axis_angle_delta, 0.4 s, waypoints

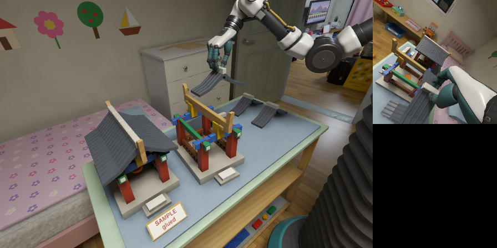R 598 -184 333, 4 8 -100, 64 76 8, 11, tips 15 34 124, 23 59 125, 7 59 125, -10 43 56, -22 41 51. Base. Camera 460 519 545, 32 -77 -55, -94 -34 -7

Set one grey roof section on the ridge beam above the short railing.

position: 5.9 7.3 -1.8; rotation: -0.71 0.53 -0.46 2.8; gripper: 0.0; thumb: 0.2 2.3 -0.9; index: -0.2 -1.1 -0.4; middle: -0.1 -1.0 -0.5; ring: 0.0 0.0 0.0; little: 0.1 -0.1 0.1
base: 0.0 0.0 0.0
